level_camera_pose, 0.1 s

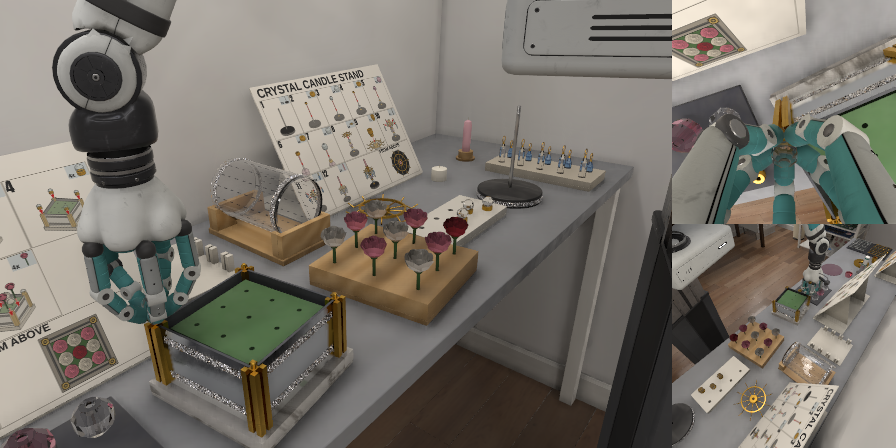R -213 308 475, 0 100 0, 91 0 -41, 13, tips 0 -14 145, 14 -5 145, 8 12 145, -8 12 145, -13 -4 145. Base. Camera 431, -1 41 91, 100 3 0
R447577369500600500591500459013t500500500i500500500m500500500r500500500l500500500 B500500500

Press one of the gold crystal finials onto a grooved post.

R447579369500600500591500459000t500521486i474509481m484475478r515476480l527509480
